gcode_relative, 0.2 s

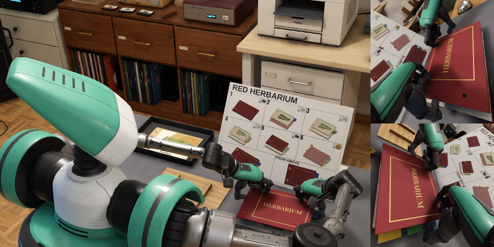R 544 -356 35, 8 8 -99, 47 88 11, 29, tips 15 17 107, 16 78 108, 6 44 75, -10 40 66, -22 39 60. L 522 -188 34, 10 -7 -99, -66 74 -12, 31, tips 15 -15 107, 16 -78 108, 6 -44 74, -10 -40 66, -22 -39 59. Base. Camera -571 -680 1131, 69 46 -56, 52 -85 -7

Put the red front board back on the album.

T1 G91 G1 X5.1 Y-14.9 Z0.6 A0.0 B0.0 C0.0 S26.3
T2 G91 G1 X4.9 Y-14.2 Z1.1 A0.0 B0.0 C0.0 S27.7
T2 M100 (index) 0.0 0.0 -1.2
